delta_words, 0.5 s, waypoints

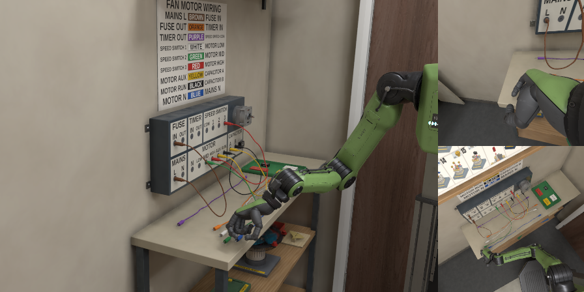R 77 599 1198, -23 79 -56, -85 13 52, 11, tips 17 28 106, 17 66 108, 6 43 74, -10 40 66. Base. Camera 647, 1 25 97, 100 -2 0

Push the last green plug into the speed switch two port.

R left 33 down 15 away 87 tipaway 10 cw 1 tipleft 3 open 1t500500500i500500500m500500500r500500500 B500500500
